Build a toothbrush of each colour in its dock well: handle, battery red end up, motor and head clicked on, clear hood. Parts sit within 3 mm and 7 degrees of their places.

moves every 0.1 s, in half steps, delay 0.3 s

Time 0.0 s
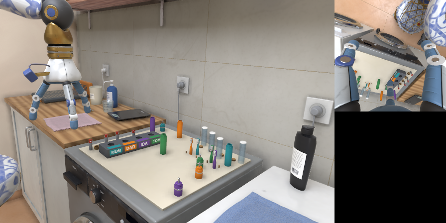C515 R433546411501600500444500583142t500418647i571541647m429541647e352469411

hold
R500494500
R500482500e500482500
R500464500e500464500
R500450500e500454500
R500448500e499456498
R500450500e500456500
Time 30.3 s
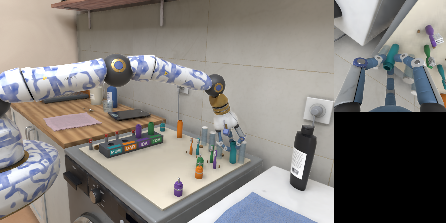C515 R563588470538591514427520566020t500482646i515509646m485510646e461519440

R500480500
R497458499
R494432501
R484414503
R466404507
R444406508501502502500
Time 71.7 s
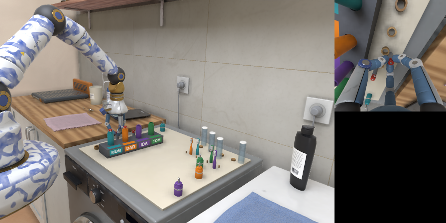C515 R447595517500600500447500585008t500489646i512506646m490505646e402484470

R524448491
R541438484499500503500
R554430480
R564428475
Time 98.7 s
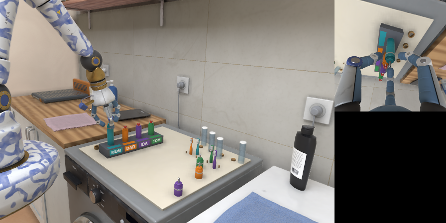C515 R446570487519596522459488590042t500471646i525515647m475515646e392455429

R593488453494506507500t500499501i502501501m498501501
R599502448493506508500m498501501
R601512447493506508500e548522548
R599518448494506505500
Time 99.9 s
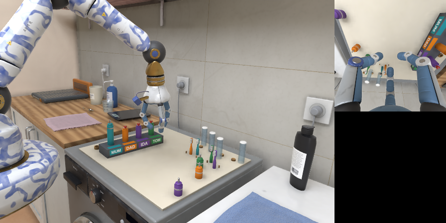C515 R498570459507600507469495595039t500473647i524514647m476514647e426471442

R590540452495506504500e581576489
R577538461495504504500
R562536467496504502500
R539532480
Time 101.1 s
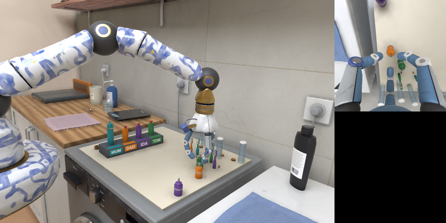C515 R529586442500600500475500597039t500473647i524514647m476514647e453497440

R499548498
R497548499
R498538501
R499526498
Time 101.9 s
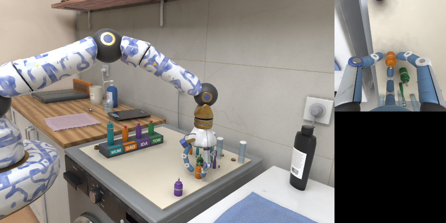C515 R529599442500600500475500597039t500473647i524514647m476514647e455503440

Rt500506500i495498500m504497500
Ri495497500m505497500
Rt500506500i495497500m505497500
Rt500505500i495497500m505498500
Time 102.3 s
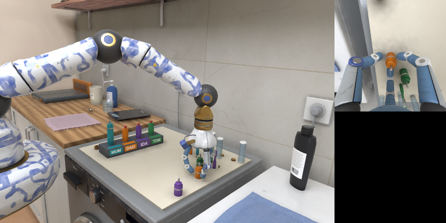C515 R529599442500600500475500597034t500475647i522513647m478513647e455503440

Rt500505500i495497500m505497500
Rt500501500i499499500m505497500
Rt500502499i498498499m501499499
Rt500514493i483490490m516491490
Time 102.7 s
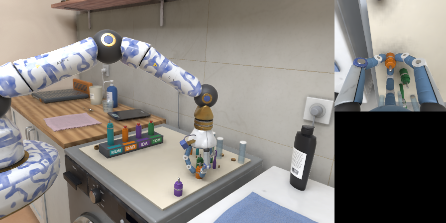C515 R529599442500600500475500597022t500481647i517510647m483510647e455503440

Rt500524487i471483480m526485481
Rt500525486i470483479m528484480
hold
Rt500523487
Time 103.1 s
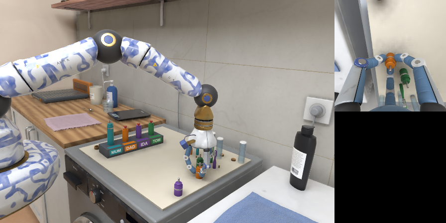C515 R529599442500600500475500597019t500483646i516509646m485508646e455503440

Ri472482479
hold
R500496500
R500482500
R496468502
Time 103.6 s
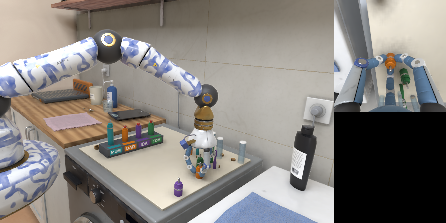C515 R529599442500600500475500597018t500483646i515510646m486508646e455503440

R483462512
R466462527e467464524
R444462545
R427462557
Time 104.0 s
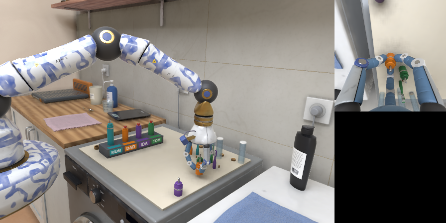C515 R528594443500600500475500597018t500483646i515510646m486508646e453499440

R418462562t500525485i470481477m528484479
R417464564t500527483i467479473m531482476
R418466566t500530480i464477468m534480471
R418468566t500531479i463477466m535480469e431462527
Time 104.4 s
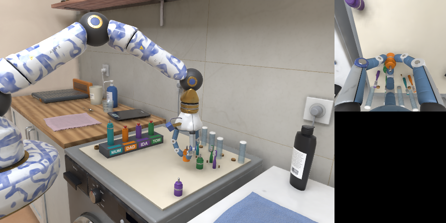C515 R514586453501600500475500597018t500483646i515510646m486508645e441488447

R415470565499500503500
R415470565m535480470
R417470564498500501500
R417470564
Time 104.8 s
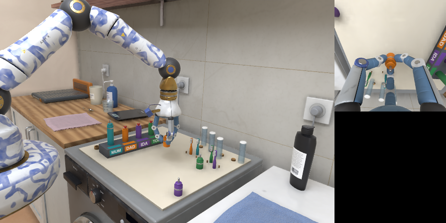C515 R497580467500600500475500597018t500484646i515510646m486509645e427479452

R416472567t500528482i465477470m533480473
R418474566t500523487i471480478m527484481e443482511
R419478563t500522488i472481479m526485482
R421480563
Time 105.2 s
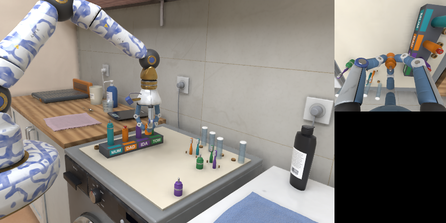C515 R479574481501600499475501597018t500484646i515510646m486509645e413472453

R432486553498500501500
R447494542
R468508526
R485516511
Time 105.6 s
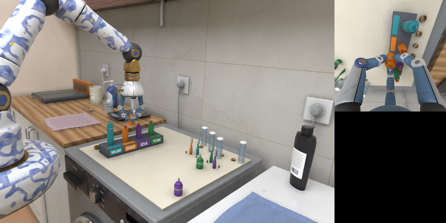C515 R463570494500600499475501597018t500483646i516509646m486509645e403469455

R496514502
hold
hold
hold
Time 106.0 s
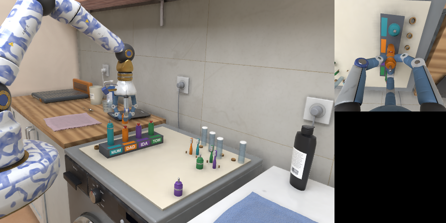C515 R459572497500600498475502597018t500483646i516509646m486509645e401470456

R500502500
R500506500
R500510500
R500512500
R500512500
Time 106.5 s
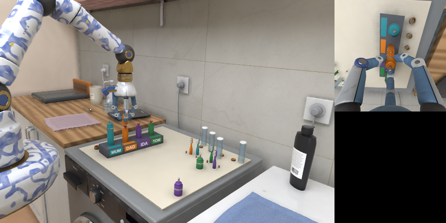C515 R459573497500600499475501597018t500483646i516509646m486509645e401470457

R500512500
R500512500
R500510500
R500510500t501523487m525485483
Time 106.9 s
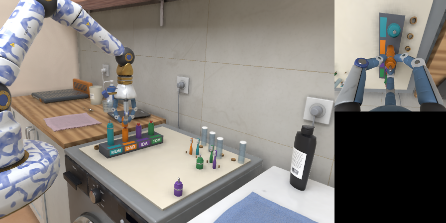C515 R459575497500600499475501597018t500483646i516509646m486509645e402471458

R500510500
R500512500
R500512500
R500512500
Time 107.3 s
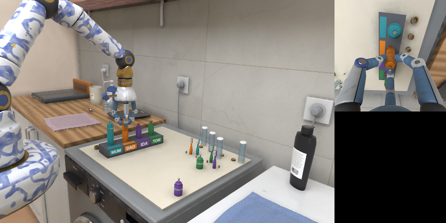C515 R459577497500600498475501597018t500483646i516509646m486509646e402472458

R500516500t501526484i468479474m529483479e499510512
R500518500t501529482i465478470m532481475
R498522501t500531479i462478467m535479468
R499526498498500501500m535479469
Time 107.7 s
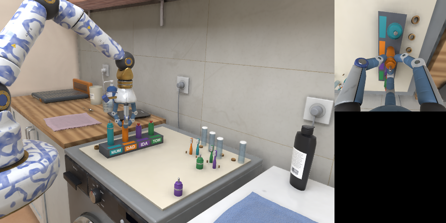C515 R459579497500600499475501597018t500484646i516509646m486509645e403473459

R499530498
R498534501t500530480
R501502502500500500500
R501500502
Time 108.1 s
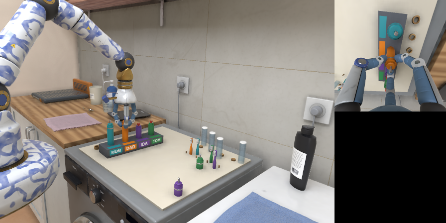C515 R459579497500600499475501597017t500484645i515510646m486508644e402473460

hold
hold
R500504500498500501500
hold
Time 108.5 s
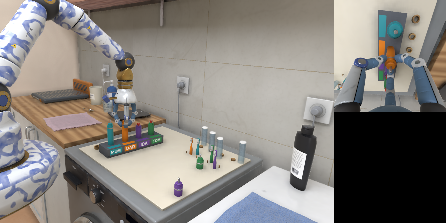C515 R459579498500600499475501597018t500484645i515510646m486508645e402473459

hold
R497500499
R497494499
R500492500
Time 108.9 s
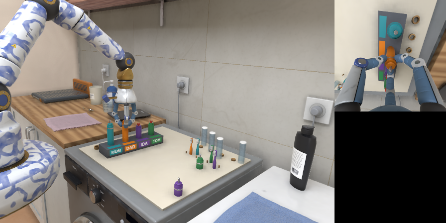C515 R459579498500600498475502597018t500484645i515510646m486508645e402473460

R502490499t500526485i468480475m530483477
Rt500522488i472482480m526485482
R500496500
Rt500523487
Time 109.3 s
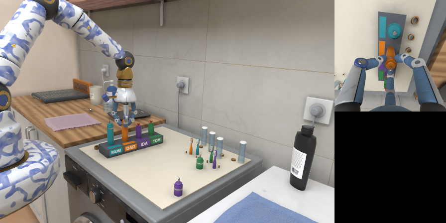C515 R459578497500600498475502597018t500484645i515510646m486508645e402472459

hold
R500500500
R500506500
R500510500t500518491i478487486m521488487
Rt500506497i492495496m507496496
Rt500499500i501500500m499500500
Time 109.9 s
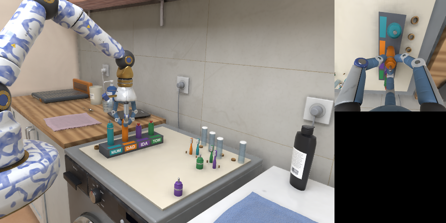C515 R459577498500600498475502597018t500483646i516510646m486508645e402472459

Rt500499500i501500500
Rt500499500i501501500m499501500
Rt500498500i501501500m499501500
Rt500495500i504503500m495503500
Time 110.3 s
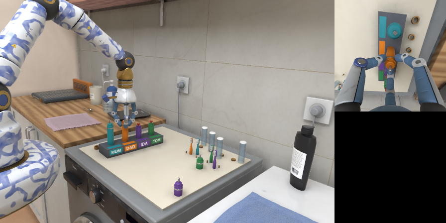C515 R459578498500600498475502597023t500480646i518511647m484509646e402473459

Rt500491500i507503500m492505501
Rt500493500i506502500m493504501
Ri503501500
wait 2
R500484500
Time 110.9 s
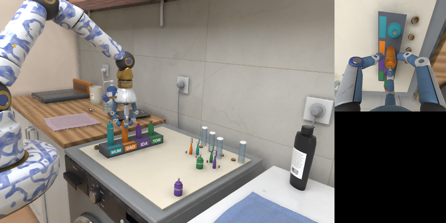C515 R459578498500600498475502597038t500472646i524514647m477513646e402473459

R500464500
R503444497
R508434488
R522440466
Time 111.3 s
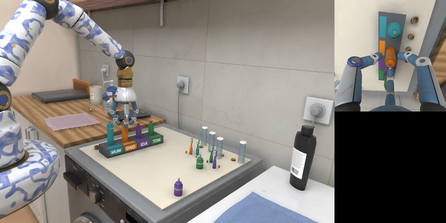C515 R459575498500600498475502597040t500472646i524514647m476514647e402471458

R537452441e507478468
R550474422e517482470
R557492412e524488471
R561504406500502500500e532494474
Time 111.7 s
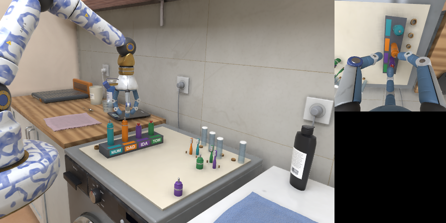C515 R463563491500600498475502597040t500472646i524514647m476514647e402466451

R561512406e535498480
R560518409e539502484
R560522409500500500500e543506487
R560524409e544510486
